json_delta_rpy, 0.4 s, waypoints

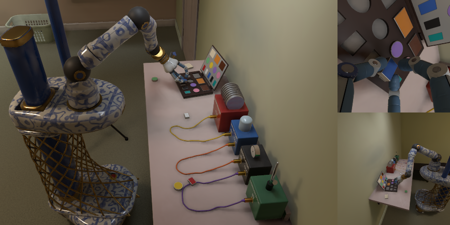R 491 384 65, 69 2 -72, 52 -71 48, 21, tips 0 -20 146, 14 8 144, -17 11 146. Base. Camera 573 -1028 1002, -9 76 -65, 99 12 0

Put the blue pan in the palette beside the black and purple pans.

{"arm": {"position": {"x": -6.6, "y": 12.2, "z": -16.1}, "rotation": {"roll": -0.1, "pitch": 1.0, "yaw": 1.0}, "grip": 0.05, "thumb": {"thumb_x": 0.0, "thumb_y": 2.8, "thumb_z": -2.0}, "index": {"index_x": 0.3, "index_y": -0.5, "index_z": -0.3}, "middle": {"middle_x": 2.2, "middle_y": -4.9, "middle_z": -1.1}}}
